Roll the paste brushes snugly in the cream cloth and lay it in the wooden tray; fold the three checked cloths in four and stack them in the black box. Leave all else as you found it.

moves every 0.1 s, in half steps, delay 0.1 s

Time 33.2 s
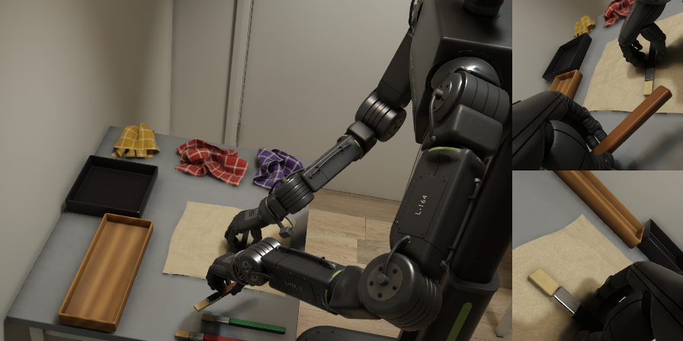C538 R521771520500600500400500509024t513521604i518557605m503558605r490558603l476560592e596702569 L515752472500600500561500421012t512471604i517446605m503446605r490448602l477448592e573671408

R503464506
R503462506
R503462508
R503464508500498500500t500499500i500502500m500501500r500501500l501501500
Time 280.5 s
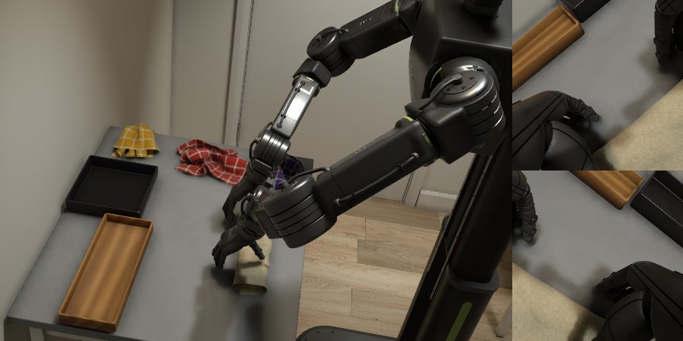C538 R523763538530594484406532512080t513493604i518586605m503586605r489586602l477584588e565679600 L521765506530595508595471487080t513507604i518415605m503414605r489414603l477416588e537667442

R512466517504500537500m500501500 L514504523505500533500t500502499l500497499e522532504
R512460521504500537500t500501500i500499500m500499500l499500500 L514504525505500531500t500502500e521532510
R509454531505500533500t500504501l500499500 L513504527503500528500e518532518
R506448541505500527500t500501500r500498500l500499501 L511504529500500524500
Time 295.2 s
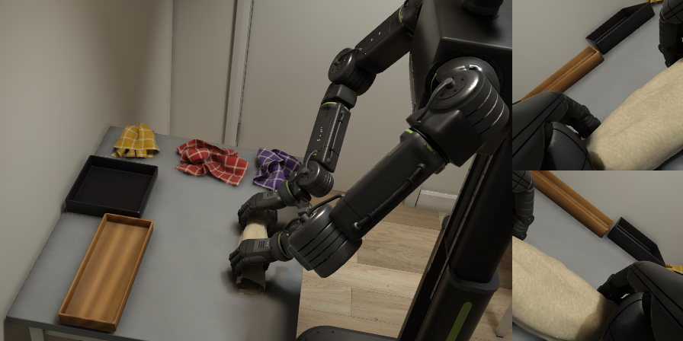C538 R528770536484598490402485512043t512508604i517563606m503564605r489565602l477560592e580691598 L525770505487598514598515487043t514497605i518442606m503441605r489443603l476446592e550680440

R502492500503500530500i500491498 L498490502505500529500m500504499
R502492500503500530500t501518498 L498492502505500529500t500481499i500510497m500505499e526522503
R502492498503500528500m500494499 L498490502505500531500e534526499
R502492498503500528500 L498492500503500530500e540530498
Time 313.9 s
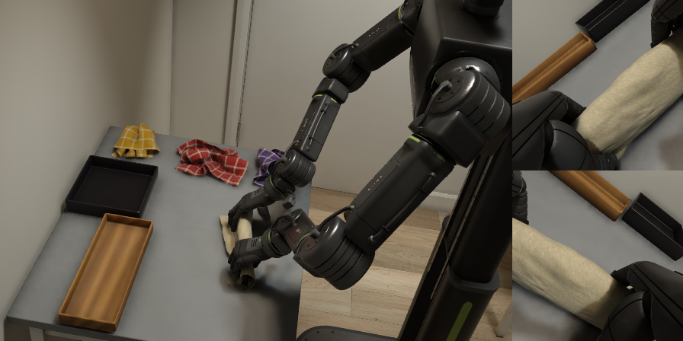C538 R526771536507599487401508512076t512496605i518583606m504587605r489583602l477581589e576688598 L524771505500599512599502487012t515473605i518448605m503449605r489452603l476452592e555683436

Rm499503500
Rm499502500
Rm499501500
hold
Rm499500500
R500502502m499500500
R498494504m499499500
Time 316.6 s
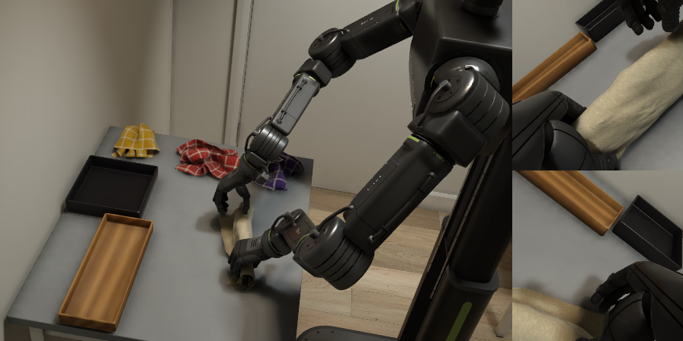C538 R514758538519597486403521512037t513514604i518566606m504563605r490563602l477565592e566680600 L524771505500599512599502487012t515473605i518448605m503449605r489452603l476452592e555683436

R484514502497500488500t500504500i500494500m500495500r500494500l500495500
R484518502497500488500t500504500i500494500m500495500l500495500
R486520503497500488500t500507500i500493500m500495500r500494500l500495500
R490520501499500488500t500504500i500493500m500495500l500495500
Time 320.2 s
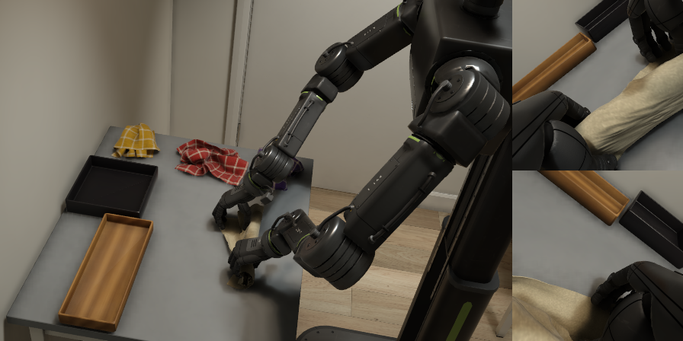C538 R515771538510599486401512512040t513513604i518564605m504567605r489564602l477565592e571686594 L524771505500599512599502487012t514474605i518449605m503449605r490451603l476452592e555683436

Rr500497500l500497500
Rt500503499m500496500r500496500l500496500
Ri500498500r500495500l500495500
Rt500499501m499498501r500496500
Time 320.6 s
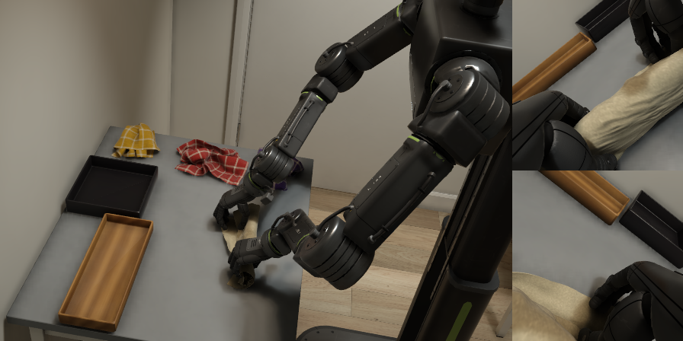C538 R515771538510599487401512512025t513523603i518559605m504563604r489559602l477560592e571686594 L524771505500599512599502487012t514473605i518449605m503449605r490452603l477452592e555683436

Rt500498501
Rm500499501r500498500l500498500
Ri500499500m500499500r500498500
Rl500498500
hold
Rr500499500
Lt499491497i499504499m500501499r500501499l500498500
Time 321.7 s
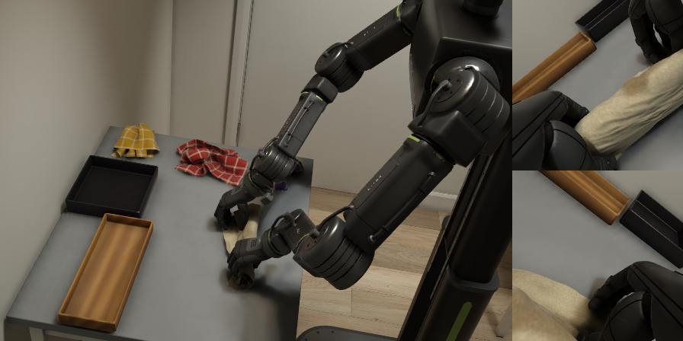C538 R515771538510599486402512512024t513521604i517557605m503560605r489553602l476555592e571686594 L524771505500599512599501487017t513475604i517446605m503445605r490446602l477446592e555683436

L500500500498500496500t499503500i500497500m500498500r500497500l500496500
Lt500506500i500494500m500494500r500494500l500493500
L500500500498500496500t500502500i500498500m500498500r500498500l500497500
L500498500t500505500i500495500m500494500r500494500l500494500
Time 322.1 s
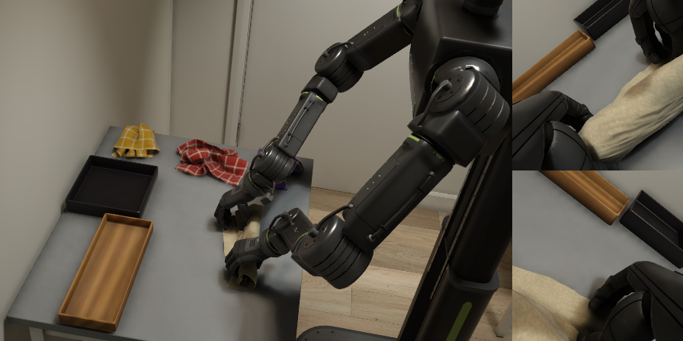C538 R515771538510599486402512512024t513521604i517557605m503560605r489553602l476555592e571686594 L523771505503599512599499487029t513481604i518440605m503440605r490440602l477438592e554682436

L500498500500500496500t500504500r500496500
hold
hold
hold
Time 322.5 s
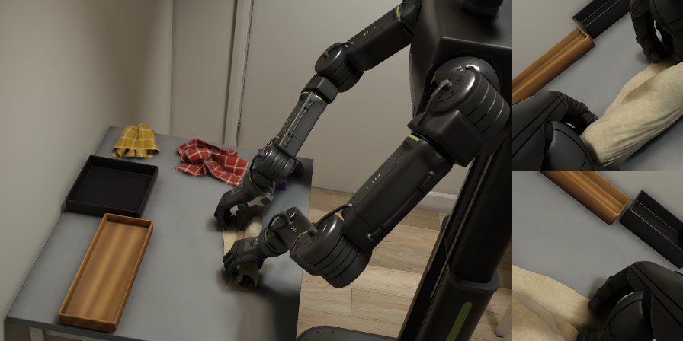C538 R515771538510599486402512512024t513521604i517557605m503560605r489553602l476555592e571686594 L523771505504599512599497487037t512486604i518436605m503435605r490435602l477433592e554682436

hold
L502498502498500496500t500502500i500498500m500498500r500498500l500498500
L500498504499500492500t500503500i500497500r500497500l500497500
L500498504499500490500t500504500i500496500m500497500r500496500l500496500
L500498504499500490500t500502500i500498500r500498500l500498500
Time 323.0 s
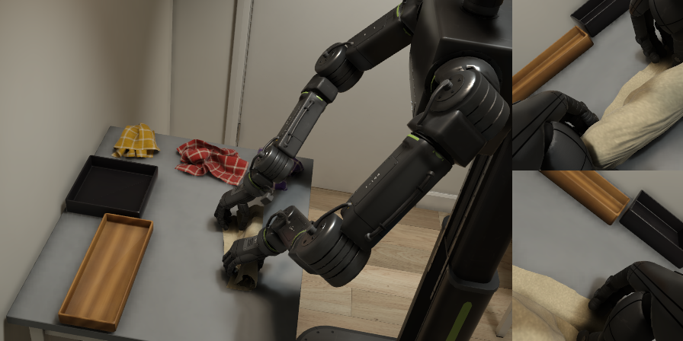C538 R515771538510599486402512512024t513521604i517557605m503560605r489553602l476555592e571686594 L523771505507599511599494487042t512488604i518434605m503433605r489433602l477431592e553682437

L500498502499500492500t500503500i500498500m500497500r500498500l500498500
L500500502i500498500r500498500
L502502500t500502500i500497500m500498500r500498500l500498500e491496507
L504504500t500502500m500498500r500498500l500498500
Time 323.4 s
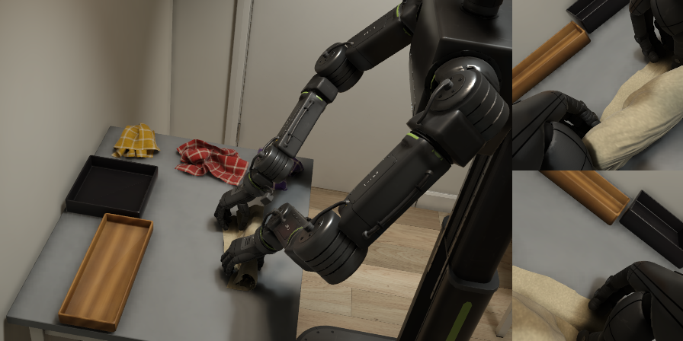C538 R515771538510599486402512512024t513521604i517557605m503560605r489553602l476555592e571686594 L523771506511599511599490487048t512491604i518431605m503430605r489430602l477428592e552681437

L502502500t500503500i500497500m500497500r500497500l500497500
L500502500
L498502500t500503500i500497500m500495501r500496500l500498499
Lr500498500
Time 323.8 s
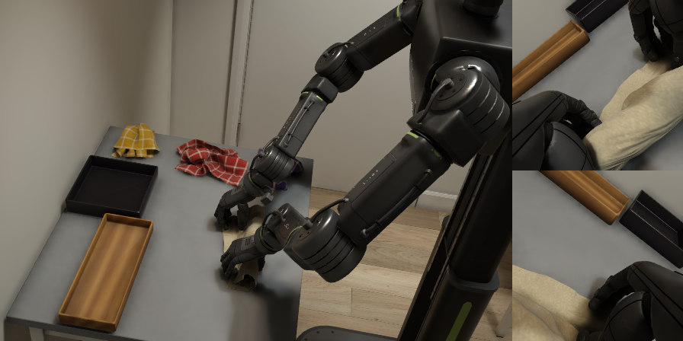C538 R515771538510599486402512512024t513521604i517557605m503560605r489553602l476555592e571686594 L523771506511599511599490487052t512494604i518428605m503430604r489427602l477425592e551680438

L496500502500500502500t500504500i500496500m500491501r500496500l500497499
Lt500502500i500499500r500499500l499497499
L494502501t500504500i500496500m501487500r500496500l499495498
Lt500502500i500498500m501490500r500498500l500498499
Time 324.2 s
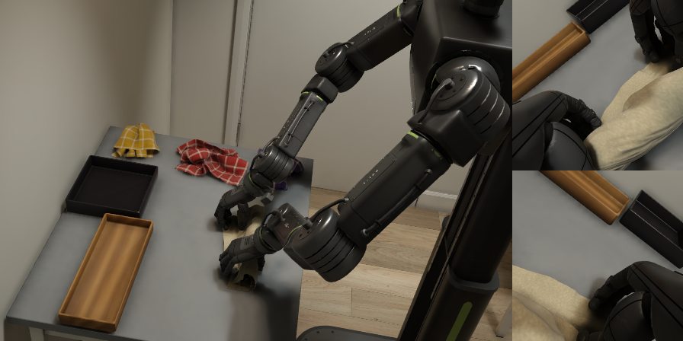C538 R515771538510599486402512512024t513521604i517557605m503560605r489553602l476555592e571686594 L523771506510599511599491487059t512497604i518425605m503425605r489424602l477423591e551680438

L496502500t501505500i500495500m500488500r500495500l500496498
L496502500t501502500i500498500r500498500l500498500
L496502500500500500500t500504500i500496500m500489500r500496500l500497499
L496502500t500503500m500491500l500498499
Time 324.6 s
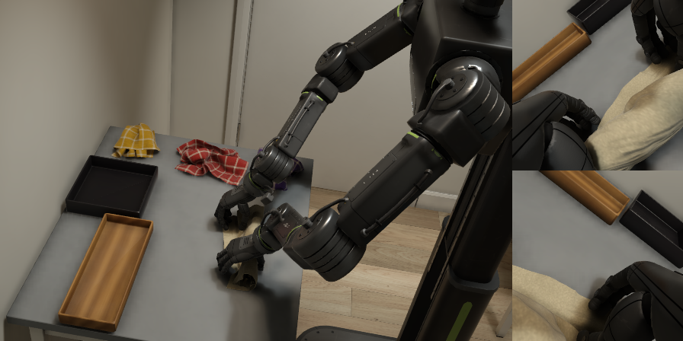C538 R515771538510599486401512512024t513521604i517557605m503560605r489553602l476555592e571686594 L522771506510599511599491487069t513501604i518420605m504418605r489420602l477419589e551680438

hold
Lm499495500
Lm499497500
Lm499498501
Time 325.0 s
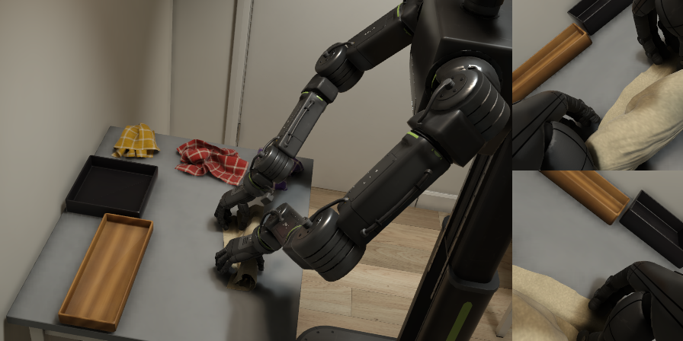C538 R515771538510599486402512512024t513521604i517557605m503560605r489553602l476555592e571686594 L521771506509599511599492487076t513504604i518418605m504413605r489417602l477419589e551680438

L500502500m499499501
Lm499500501
Rt500499500
R498496500i500501500r500502500l500501500 L500500500m499501500
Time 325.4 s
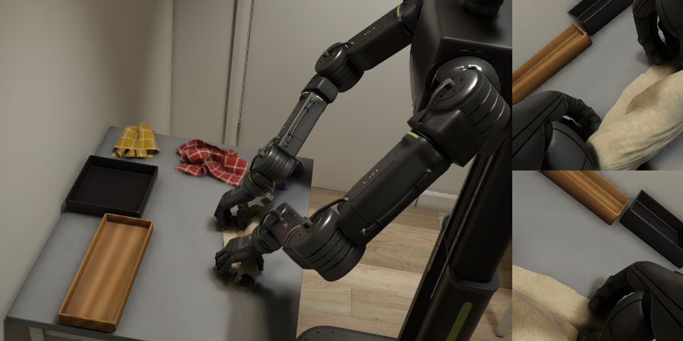C538 R515771538510599486402512512024t513521604i517557605m503560605r489553602l476555592e571686594 L521771506509599511599492487076t513504604i518418605m504414605r489417602l477419589e551680438

R496492500t500499500i500502500r500505500l500504500 L500496500
R496488500t500499500i500502500r500506500l500506500 L498490500m499502500
R498482500t500496500i500504500m500502500r500507500l500508500 L498484500t500497500i500502500r500502500l499500500
R502474502500500504500e494490516 L498472500500500498500m500505500
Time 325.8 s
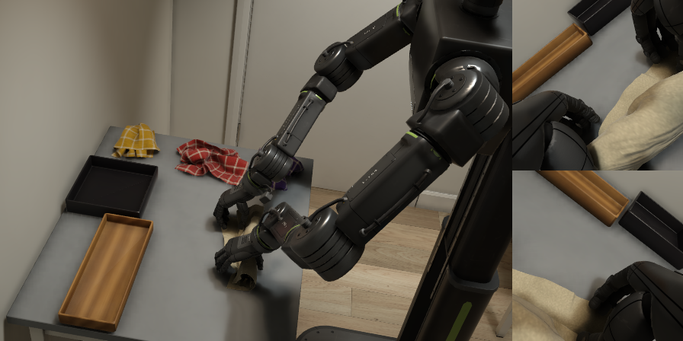C538 R514770538510599486402512512026t513520604i518559605m503560605r489558602l476559592e571686595 L521770506510599511599491487076t513504604i518418605m503415605r489417602l477419589e550680438

R506468503501500506500i500503500m500502500r500504500 L500464500501500494500m501500500r500504500l500502501
R512464505501500508500t500496500i500504500m500503500r500504500l501503500 L500460500499500492500t500493501i500505501m501502500r500505500l500502501
R514464503501500510500 L498458502499500490500t500495500i500506500m500504500l500503501
R522468504502500516500t500496500i500504500m500504500r500504500l500504500 L492464503497500488500t500496500r500503500
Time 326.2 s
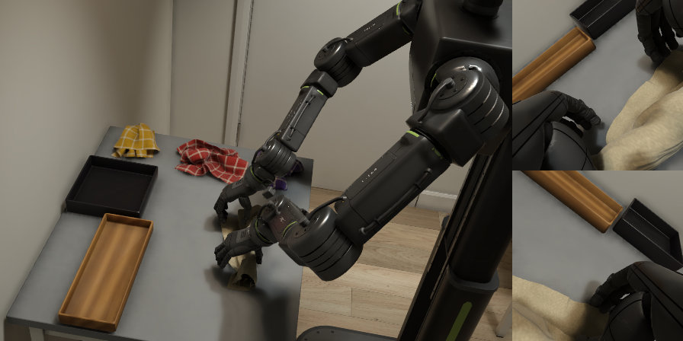C538 R515765538507599487401509512035t513515604i518564605m503563605r489564602l477566592e570685598 L520765506513599511599489487066t513499605i518422606m503418605r489423602l477422590e549678436

R532476503504500522500r500502500 L487470505497500486500t500497500i500503500m500505500r500505500l500503501
R540484502503500528500t500496500i500503500m500504500r500503500l500504500 L483478508498500484500t500496500i500503500m500505500l500503501
R546488501503500530500 L481484508498500482500i500505500m500505500r500505500l500505501e468474517
R548496499503500528500i500502500m500502500r500503500 L479490508498500480500t500497500m500505500r500504500l500504500
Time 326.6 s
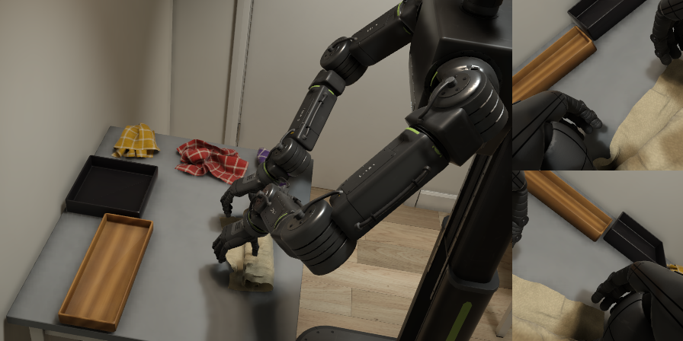C538 R519762538495599489401497512043t512511604i518567605m503567605r489568602l477570592e575686601 L518760507520597509597481488056t513494605i518427605m503424605r489428602l477426592e546674436

R547502497502500524500t500498500i500502500m500502500l500501500e536518506 L479494508496500478500t500497500i500505500m500505500r500505500l500504500
R541508496502500520500 L481498510496500476500t500496500i500504500m500505500r500504500l500503500
R535512495502500518500t500500501 L485498511497500474500i500505500m500505500r500505500l500504500
R526516499 L489500509496500476500t500496500i500505500m500505500r500504500l500504500
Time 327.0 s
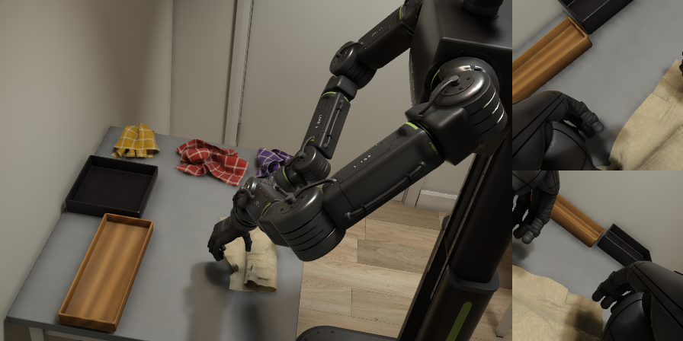C538 R525762538482598490402484512047t512509604i518569605m503570605r489570602l477572592e581689603 L515760508532594508594469488046t513491605i518433605m503430605r489433602l477431592e541671439

R516520498501500508500t500501500i500499500m500499500r500499500l500499500 L495500510498500478500t500496500i500505500m500505500r500505500
R510522499 L499502508498500482500t500496500i500504500m500505500r500504500l500503500
R506524499 L503502508498500482500t500496500i500505500m500505500r500505500l500504500
R504526500 L503504506498500482500t500495500i500504500m500505500r500504500
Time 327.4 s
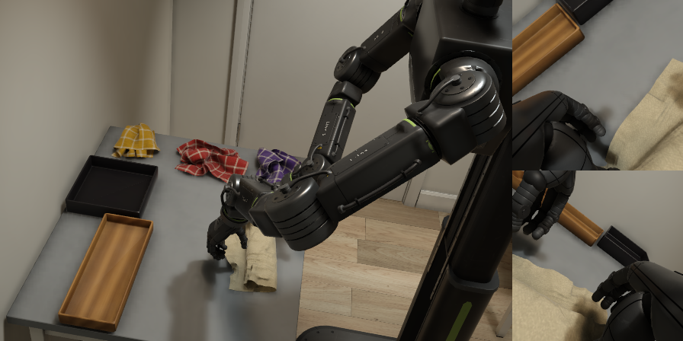C538 R528765538478597491403479512046t512510604i518569605m503569605r489569602l477571592e584691602 L515760509544590507590457489036t513486605i518439605m503437605r489439602l477436592e538669443

R504526500r500498500l500499500 L503504506498500482500t500495500i500505500m500505500r500505500l500504500
R502520500t500505500i500497500m500499500r500494500l500494500 L503506506498500482500t500495500i500504500m500505500r500504500l500504500
R502518500t501507500i500496500m500498500 L501506506498500482500t500495500i500503500m500505500r500503500l500504500
R500518502t501508500i500495500m500497500r500496500 L500508504497500486500t500494500i500502500m500504500l500504500
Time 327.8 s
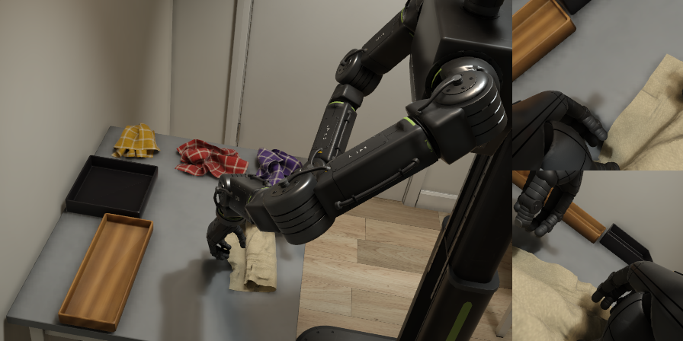C538 R528767538478597490403479512041t513514604i518567605m503568605r489565602l477567592e585692600 L516761510552585505585448489024t513480605i518445605m503443605r489444602l477441592e537669446

R498518502t500504500i500496500m500497500r500497500l500497500 L499508506499500490500t500496499i500503499m500501499r500502500l500503500
Rt500504500i500495500m500496500r500496500l500496500 L500510504499500494500t500492498i500505499m500502499
Rt499500501i500495500m500495500r500495500l500495500 L500510504t500499500i500501500m500501500l499502500
Ri500495500 L502510502500500496500t500496499i500501500
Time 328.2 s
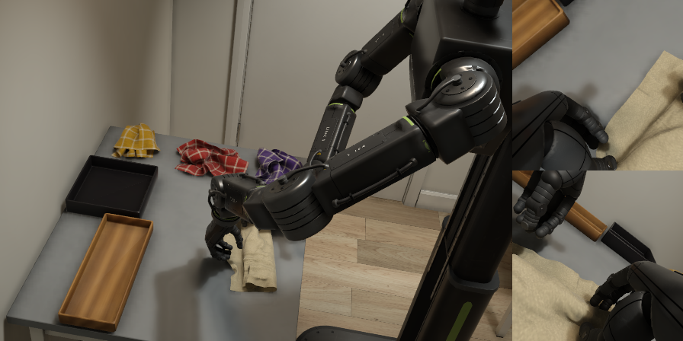C538 R528769538478597490403479512022t515528601i518561605m503564605r489561602l477562592e585692599 L515762511557582505582443490013t513473604i518449605m503446605r489446602l477444592e537670449

R504508502t498498501i500496499m500496499r500496500l500497500 L502512502500500496500t500501501i500499501m500501501r500501500l500502500e498502516
Rt498499501i500496499m500496499r500496500l500497500 L502516502t500499500i500501500m500501500
Rm500496500 L500518502498500496500t500495499i500503499m500502499r500502500
R498510502 L500518504t499500500i500501500m500501500l500501500
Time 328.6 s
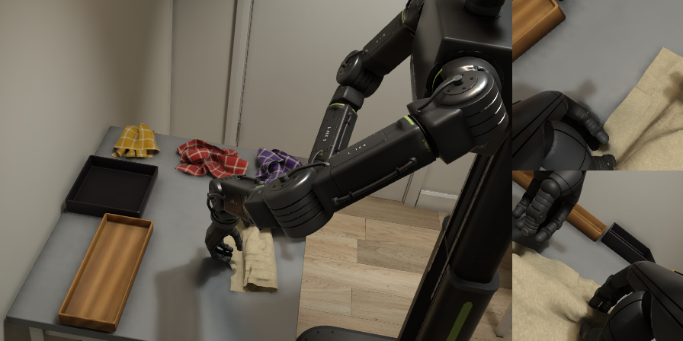C538 R528769538478597490403479512019t515528602i518558605m503561605r489556602l476558592e585692599 L516764511559581505581442490012t513473604i518449605m503447605r489447602l477446592e537671452

L500518502498500496500t500497499i500502499m500502499
Rt499499501i500496499 Lt500502501i500499501m500501501
Rl500499500 Lt500498500i500501500m500501500
Lt501494498i500503499
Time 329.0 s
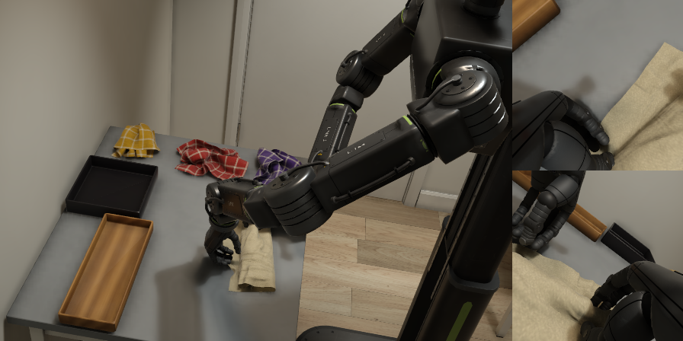C538 R528769538478597490403479512018t515529601i518559605m503561605r489555602l476557592e585692599 L516767511561579504579440490009t513471604i518450605m503449605r489449602l477447592e538672454

Lt500501500i500499500
hold
hold
R502504502t499498502l500501500 L500504498501500510500t500501500i499500500r500501500l500501500
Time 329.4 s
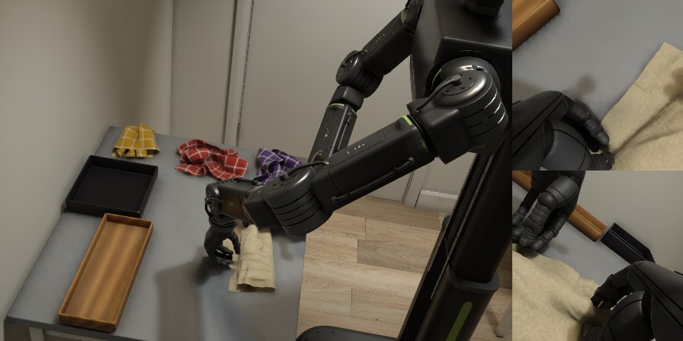C538 R528769538478597490403479512018t515529601i518559605m503561605r489555602l476556592e585692599 L515767511561579504579440490009t513471604i518450605m503449605r489449602l477447592e538673455

R502498502t498493502i500499500m500499499r500503500l500504500 L500510496504500522500t501493498i500504499m500502499r500502500l500502500
R502492502t498486503i500505501m500504500r500509500l500510500 L502512496505502531500t500501500i501500500m500500501
R500488502t498485503i500506501m500505500r500510500l501510499 L504512496505502533500t501493498i500503499m500502499l500502500
R496482502500498498500t499486501i500506500e487488513 L506512499505500531500t499503502i500500501m500501501r500501500
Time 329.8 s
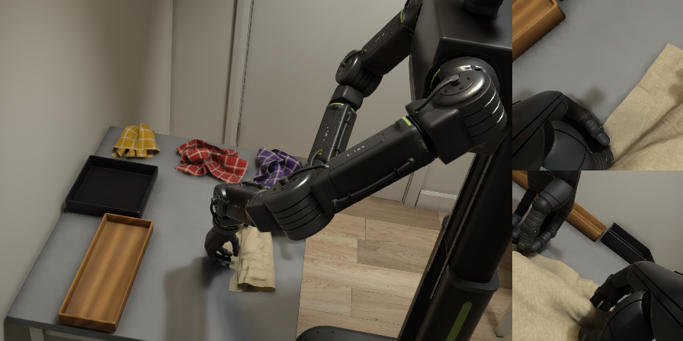C538 R528768538478597491403479512028t513521604i518562605m503562605r489561602l476563592e585692600 L515769511552585505585449489006t513469603i518451605m503450605r489450602l477449592e538673452

R492476503498494496500t499490501 L508512501503500526500t500499500i500501500m500501500
R485476507499492492500t500495500l500501500 L508512501504500524500t501489496i500507498m500504499
R481480510499490490500t500501500i499500500 L506510499504500524500t500503501i500498500m500499500r500499500l500498500
R473484511499490490500i500499500 L506506499504500522500
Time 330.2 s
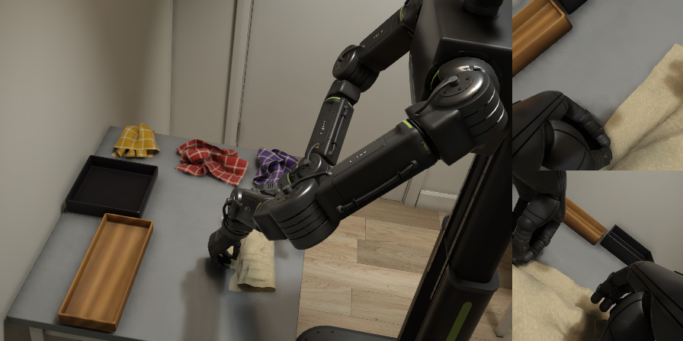C538 R526765539481598490402482509043t512510605i518566605m503565605r489566602l477568591e583690602 L515771511539592507592462488000t513464602i518455604m503453605r489451602l477450592e541675449

R469486511499490490500t500502500i500500501l500499500 L508502499504500520500t499509502i500494501m500495501r500497500l500497500
R465490513499490490500t500506500i500498500m500498500 L508500499502500518500m500495501
R461492512499490490500t500501500i500499500m500499500r500499500 L510500499502500516500t500503500i500497500m500495501r500497500l500498500e511508491
R463494512499490490500 L510500499502500516500t500503500i500496500m500493501r500497500l500498500e511508491
